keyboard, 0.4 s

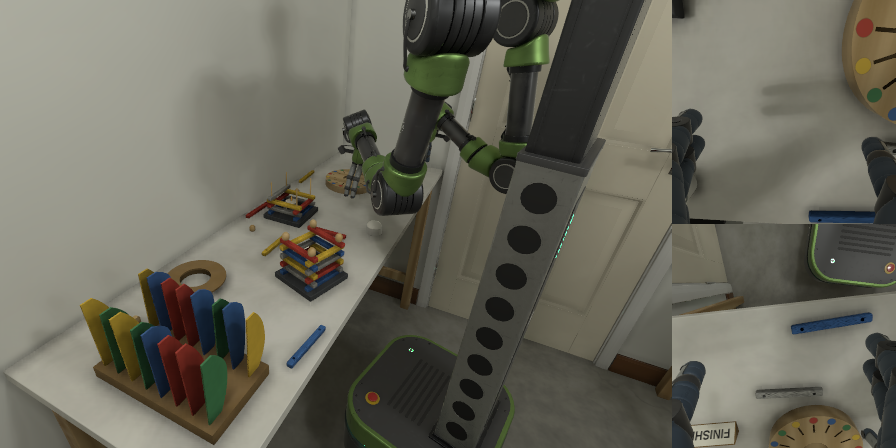R 334 474 1283, 0 100 0, -45 0 -89, 126, tips 0 -75 145, 12 74 147, -12 74 147. L 105 525 1188, -3 100 1, 44 1 90, 126, tips 0 75 145, 12 -74 147, -12 -74 147. Base. Camera 1381, 3 50 87, 100 -5 0

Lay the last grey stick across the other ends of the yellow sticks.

R> d1 f1 L> d59 f10 w87 e1 l1
